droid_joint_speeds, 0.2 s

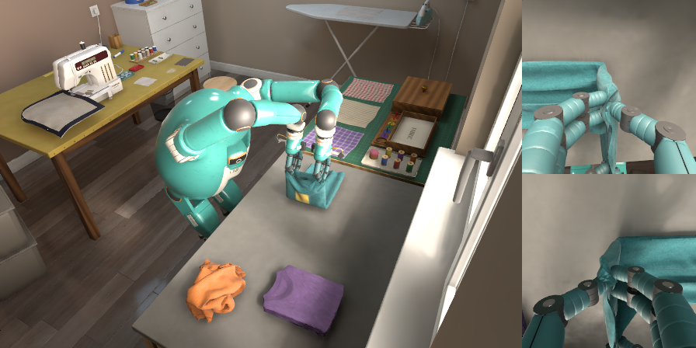R joints 152 40 -108 109 -57 68 173, 393 1 161, 0 -11 -99, -2 99 -11, 0, tips 0 -7 143, 12 9 145, -12 8 145. L joints 116 44 -69 93 -82 91 -15, 503 9 162, 0 -11 -99, 0 -99 11, 1, tips 0 8 142, 12 -10 145, -12 -10 145. Torso joints 391. Base. Camera 899 -1029 1066, -42 66 -62, 86 50 -5

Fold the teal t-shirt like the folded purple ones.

[0.00, -0.08, 0.01, -0.08, 0.02, 0.04, 0.00, 1.00, 0.000, 0.000, 0.000, 0.000, 0.000, 0.000, 0.000, 0.000, 0.000, -0.03, 0.06, 0.02, 0.05, 0.01, -0.01, -0.02, 1.00, 0.000, 0.000, 0.000, 0.000, 0.000, 0.000, 0.000, 0.000, 0.000, 0.000, 0.000, -0.001, 0.00]
